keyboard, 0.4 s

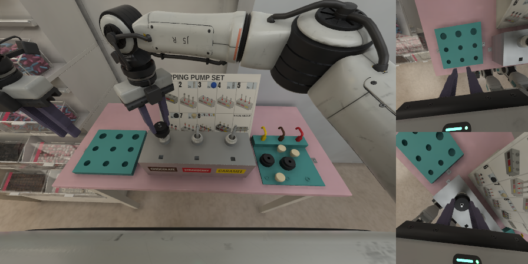R -127 333 287, 0 100 0, 75 0 66, 41. L -384 308 240, 0 100 0, 100 0 -3, 28. Base. Head 0 52. Camera 515, 0 79 61, 100 0 0

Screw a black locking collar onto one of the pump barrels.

R> a1 f35 x9
